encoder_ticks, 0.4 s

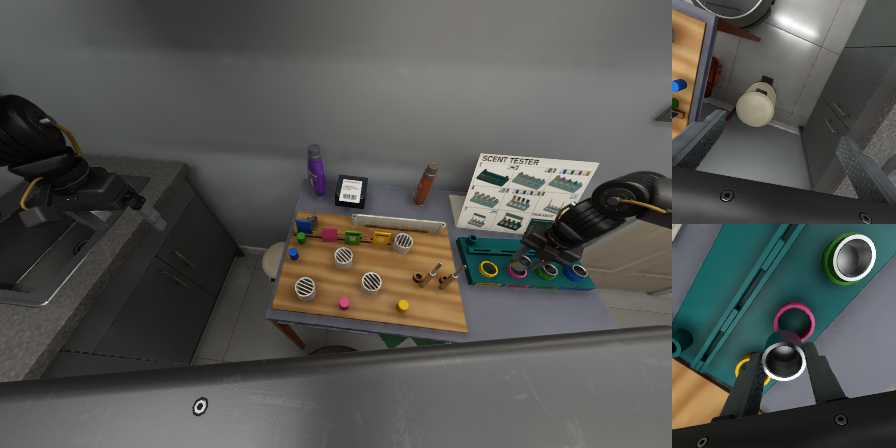R joints 93 79 -121 97 -62 -2 -26, 371 -584 107, 0 1 -100, -72 -69 -1, 38. L joints 135 56 -130 125 -76 19 150, 414 395 337, 0 0 -100, 4 100 0, 110. Torso joints 887. Base. Camera 122 -6 712, 57 -4 -82, -8 -100 0
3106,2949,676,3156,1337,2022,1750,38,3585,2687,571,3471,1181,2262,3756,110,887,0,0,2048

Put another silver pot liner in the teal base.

3081,2950,670,3113,1373,2029,1709,0,3585,2687,571,3471,1180,2262,3756,110,887,0,0,2048
